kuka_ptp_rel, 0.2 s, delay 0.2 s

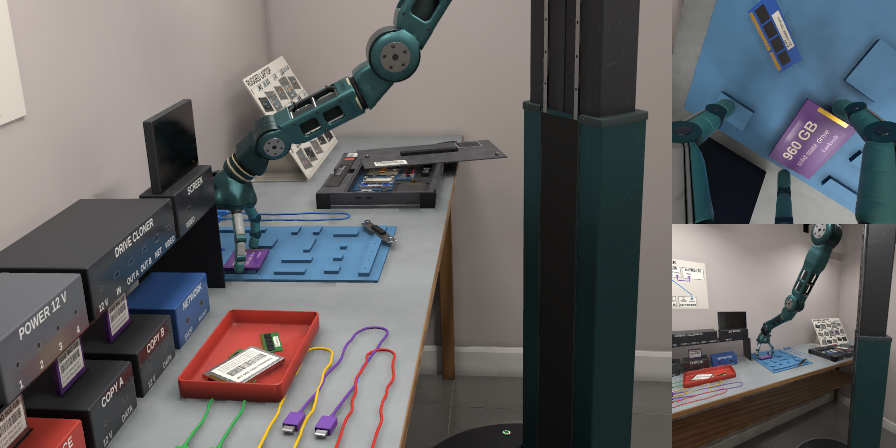R joints 23 26 41 -21 -20 -154, 546 -212 35, 13 -7 -99, -84 53 -15, 124, tips 0 -71 153, 61 35 152, -61 35 153. Torso joints 845. Base. Camera 999 1329 602, -38 -87 -31, -90 42 -6

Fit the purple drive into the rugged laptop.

PTP_REL {A1 0.02, A2 0.02, A3 -0.11, A4 0.00, A5 0.07, A6 0.00}
GRIP(98.4)
SET_thumb({thumb_x 0.0, thumb_y 1.8, thumb_z 0.0})
SET_index({index_x -0.5, index_y 0.0, index_z 0.5})
SET_middle({middle_x -0.3, middle_y 0.2, middle_z 0.0})
